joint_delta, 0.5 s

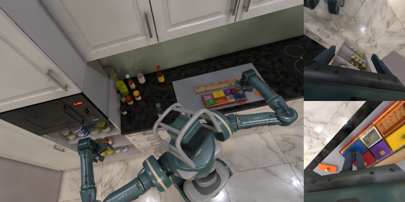R joints 78 130 -76 114 99 -91 41, 154 -575 75, 0 0 -100, 83 56 0, 12. L joints 6 111 13 109 117 -100 22, 336 421 205, 0 0 -100, 0 100 0, 110. Torso joints 272. Base. Camera -152 150 1118, 55 -16 -82, -55 -81 -21

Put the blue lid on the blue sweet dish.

R499500494500498506504488 B500500500
